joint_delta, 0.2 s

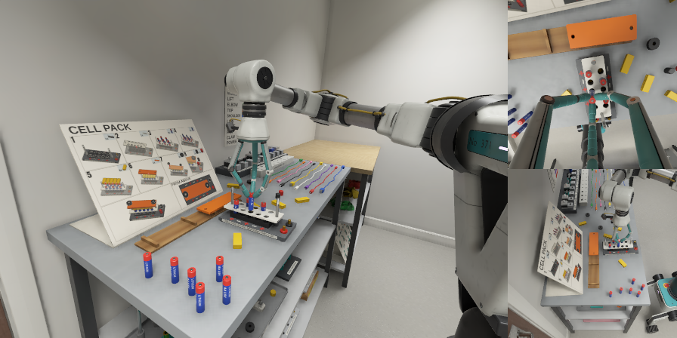R joints 103 46 -84 106 -83 100 17, 488 -143 97, -1 -1 -100, -73 -69 1, 9, tips 0 -10 198, 9 5 199, -10 6 199. Torso joints 257. Base. Camera 278 393 325, 35 -90 -27, -93 -37 5

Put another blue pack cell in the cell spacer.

R495499498494502500496491t500512497i483491492m516491493 B500500500
